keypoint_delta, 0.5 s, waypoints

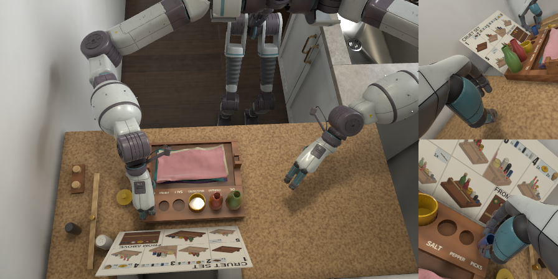R -165 1132 261, 2 100 -1, 4 -1 -100, 21, tips 22 35 153, 30 77 154, 5 77 154. L 329 1082 349, -19 95 -24, 61 30 74, 40, tips 21 -28 153, 30 -88 155, 6 -88 154. Base. Camera 1214, 3 91 41, 100 -3 0

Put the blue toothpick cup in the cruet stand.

R500507500500500485499500515t500510497i500493498m501496499 L500500500503501503497499497t500500500i500501500m500500500 B500500500
